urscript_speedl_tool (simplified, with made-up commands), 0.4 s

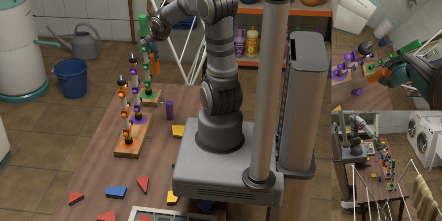R -75 788 1435, 7 100 4, -40 -1 91, 21, tips 12 24 104, 20 57 105, 5 57 105. Base. Camera 1069, -3 58 81, 100 4 0

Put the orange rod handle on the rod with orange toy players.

speedl(in_tool([0.140, -0.111, -0.134, -0.04, 0.02, -0.67]), a=5)
rq_move(237)
set_thumb([0.000, 0.000, 0.000])
set_index([0.000, 0.000, 0.000])
set_middle([0.000, 0.000, 0.000])
set_base([0.000, 0.000, 0.000])
